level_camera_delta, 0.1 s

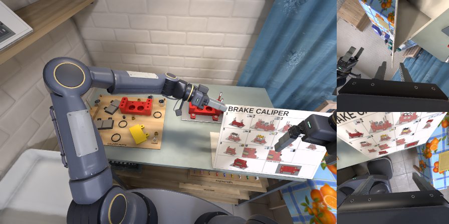R 356 369 165, 0 100 0, 96 0 -30, 110. L 204 425 379, 93 26 -26, 10 49 87, 36. Base. Head 12 50. Camera 1501, 0 77 64, 100 0 0

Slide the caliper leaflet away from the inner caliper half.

R500500500 L524506493500500500500 B500500500
